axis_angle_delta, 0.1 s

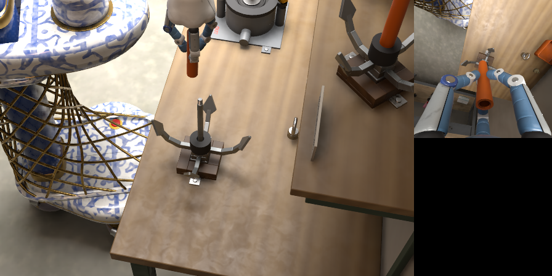R 304 -384 285, 0 1 -100, 86 -50 0, 17, tips 0 -14 146, 14 8 146, -16 9 146. Base. Camera 223 -1198 1127, 8 58 -81, 99 -13 0

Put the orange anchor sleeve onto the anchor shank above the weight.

position: 0.4 -4.1 3.2; rotation: 0.19 0.80 0.56 0.1; gripper: 0.2; thumb: 0.0 1.3 -0.7; index: -1.7 -1.0 -1.0; middle: 1.6 -1.0 -0.9
base: 0.0 0.0 0.0
